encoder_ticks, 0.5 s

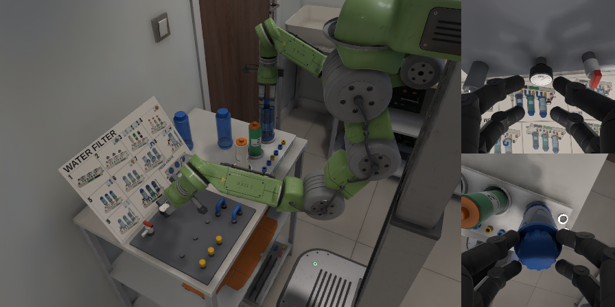R joints -1 -38 92 59 119 149 -171, 430 -194 210, 0 0 -100, 36 -93 0, 37, tips 18 -26 147, 18 26 146, -18 27 146, -18 -26 146. L joints 21 -21 37 89 44 -89 -95, 527 288 107, 56 -10 -82, 18 98 0, 28, tips 18 22 147, 18 -22 147, -18 -22 147, -18 22 147. Torso joints 810. Base. Camera -12 793 912, 40 -64 -66, -87 -49 -5
2042,1615,3096,2723,3404,3742,100,37,18,-26,147,18,26,146,-18,27,146,-18,-26,146,2283,1809,2468,3064,2546,1035,969,28,18,22,147,18,-22,147,-18,-22,147,-18,22,147,810,0,0,2048

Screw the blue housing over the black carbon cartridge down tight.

2043,1614,3097,2722,3403,3743,102,23,18,-20,147,18,19,146,-18,21,146,-18,-21,146,2283,1808,2468,3064,2546,1035,968,28,18,22,147,18,-22,147,-18,-22,147,-18,22,147,811,0,0,2048
